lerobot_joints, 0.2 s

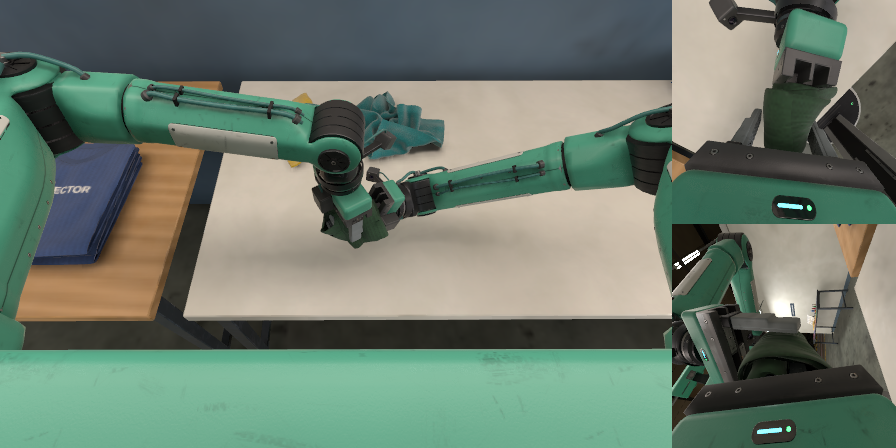R joints 80 30 -126 92 26 69 121, 442 -1 175, -46 86 22, 0 25 -97, 13. L joints 85 20 -97 114 79 -80 33, 453 -17 164, 4 -7 -100, -88 -47 0, 65. Torso joints 687. Base. Head 0 57. Camera 126 0 664, 54 0 -84, 0 -100 0
{"right_j1.pos": 80.0, "right_j2.pos": 29.8, "right_j3.pos": -126.0, "right_j4.pos": 91.8, "right_j5.pos": 25.5, "right_j6.pos": 69.4, "right_j7.pos": 121.0, "right_grip.pos": 11, "left_j1.pos": 85.1, "left_j2.pos": 19.8, "left_j3.pos": -96.6, "left_j4.pos": 114.1, "left_j5.pos": 79.4, "left_j6.pos": -80.4, "left_j7.pos": 33.4, "left_grip.pos": 59, "t1.pos": 687.0, "forward.pos": 0.0, "left.pos": 0.0, "turn_left.pos": 0.0, "pan.pos": -0.1, "tilt.pos": 57.3}

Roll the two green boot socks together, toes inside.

{"right_j1.pos": 80.0, "right_j2.pos": 29.9, "right_j3.pos": -126.1, "right_j4.pos": 92.0, "right_j5.pos": 25.6, "right_j6.pos": 69.1, "right_j7.pos": 121.4, "right_grip.pos": 12, "left_j1.pos": 85.1, "left_j2.pos": 19.8, "left_j3.pos": -96.6, "left_j4.pos": 114.1, "left_j5.pos": 79.4, "left_j6.pos": -80.4, "left_j7.pos": 33.5, "left_grip.pos": 59, "t1.pos": 687.0, "forward.pos": 0.0, "left.pos": 0.0, "turn_left.pos": 0.0, "pan.pos": -0.1, "tilt.pos": 57.3}
